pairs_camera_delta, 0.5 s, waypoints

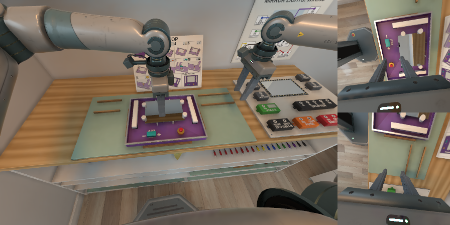R 318 -87 591, 0 63 77, -10 -77 63, 50. L -29 -19 529, 1 63 78, -10 -77 63, 50. Base. Camera 575, 0 -63 -77

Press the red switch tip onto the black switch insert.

R: position x=+1 y=+0 z=+0 rotation rx=-0.3 ry=+0.1 rz=+0.0 | L: position x=-26 y=-20 z=-15 rotation rx=-0.1 ry=-0.3 rz=+0.8 | base forward=+0 left=+0 turn_left=+0.0
